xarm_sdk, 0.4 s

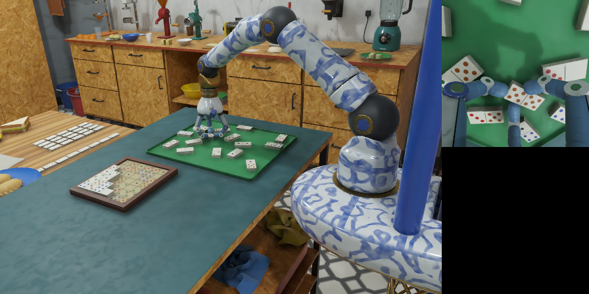R 615 -121 10, 0 4 -100, 98 19 1, 27, tips 0 -20 131, 20 9 132, -20 9 132. Base. Camera -110 892 546, 51 -75 -42, -84 -54 -5
arm.set_servo_cartesian([615.5, -120.8, 10.4, 179.3, -2.1, 101.3])
arm.set_gripper_position(160)
arm.move_thumb(0.0, -19.9, 131.1)
arm.move_index(20.4, 9.3, 132.0)
arm.move_middle(-19.8, 9.1, 131.9)
base.move(0.0, 0.0, 0.0)

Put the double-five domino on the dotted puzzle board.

arm.set_servo_cartesian([617.7, -101.4, 40.1, 178.6, -1.7, 105.6])
arm.set_gripper_position(73)
arm.move_index(15.3, 8.3, 129.6)
arm.move_middle(-14.9, 8.2, 129.7)
base.move(0.1, -0.1, 0.0)
